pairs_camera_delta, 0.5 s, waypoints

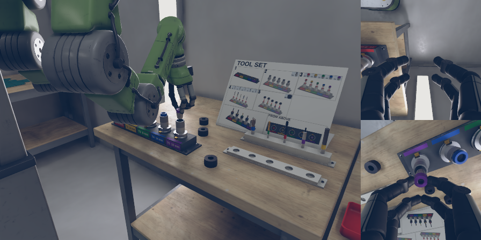R 13 -46 840, 16 89 43, -47 -32 82, 17, tips 19 -16 146, 18 17 146, -18 6 143, -18 -6 143. L -429 -153 1115, 13 87 47, -74 -23 63, 42, tips 18 29 146, 18 -29 146, -18 -29 147, -18 29 147. Base. Camera 425, -4 -92 -38

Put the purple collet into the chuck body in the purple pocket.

R: position x=+0 y=+7 z=+1 rotation rx=+0.1 ry=-0.1 rz=+0.1 grip=-15 thumb thumb_x=+0 thumb_y=+14 thumb_z=-5 index index_x=+0 index_y=-20 index_z=-8 middle middle_x=+0 middle_y=-8 middle_z=-3 ring ring_x=+0 ring_y=+8 ring_z=-3 | L: position x=+0 y=+0 z=-1 rotation rx=+0.1 ry=+0.0 rz=+0.0 grip=+1 thumb thumb_x=+0 thumb_y=+0 thumb_z=+0 index index_x=+0 index_y=+0 index_z=+0 middle middle_x=+0 middle_y=+0 middle_z=+0 ring ring_x=+0 ring_y=+0 ring_z=+0 | base forward=+0 left=+0 turn_left=+0.0
